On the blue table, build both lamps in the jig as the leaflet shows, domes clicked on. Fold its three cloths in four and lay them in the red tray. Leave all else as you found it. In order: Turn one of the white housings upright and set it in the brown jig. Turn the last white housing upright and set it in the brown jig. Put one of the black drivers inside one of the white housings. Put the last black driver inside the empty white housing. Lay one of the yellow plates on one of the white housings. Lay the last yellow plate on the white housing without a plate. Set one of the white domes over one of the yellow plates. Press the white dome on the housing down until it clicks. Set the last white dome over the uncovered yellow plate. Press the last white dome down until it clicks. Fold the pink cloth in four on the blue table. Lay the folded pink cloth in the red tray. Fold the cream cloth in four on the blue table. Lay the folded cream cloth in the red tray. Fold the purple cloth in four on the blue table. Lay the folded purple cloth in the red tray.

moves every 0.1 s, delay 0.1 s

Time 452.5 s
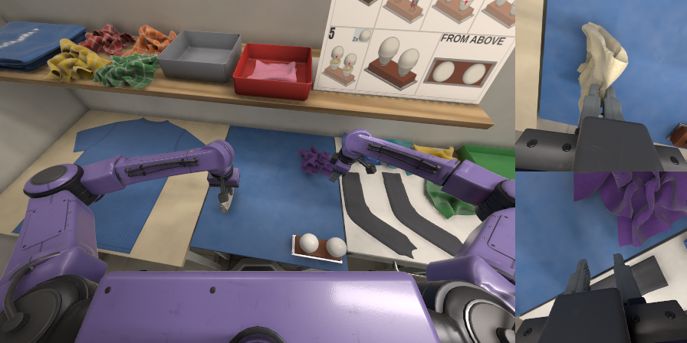C558 R582659346500600500551500586034e622575278 L473643321501600501600499496009e393583293 E500557

L494471500
L496478499
L497483499
hold
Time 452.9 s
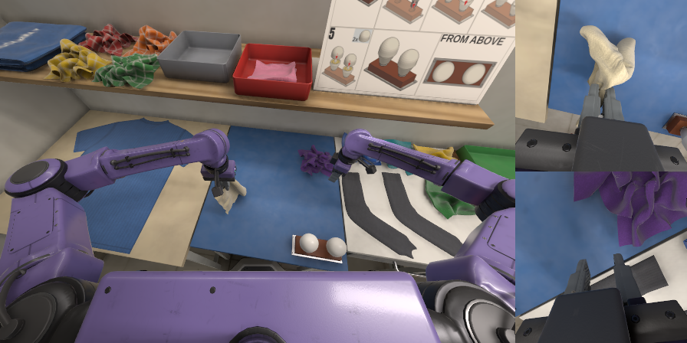C558 R582659346500600500551500586034e622575279 L471635321501600501600499496009e392579293 E500557

L499496500
L500499500
hold
hold
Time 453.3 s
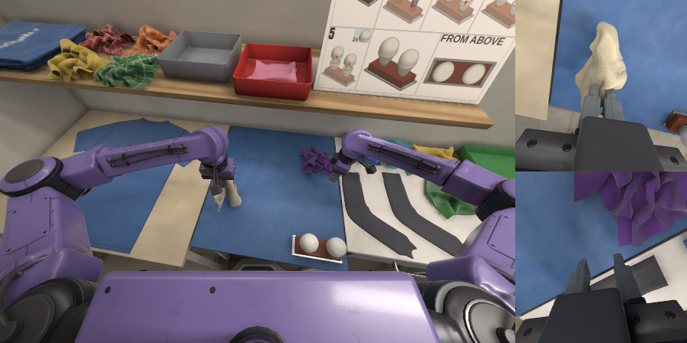C558 R582659346500600500551500586034e622575279 L471633321500600500600500496009e392578293 E500557

hold
hold
hold
hold
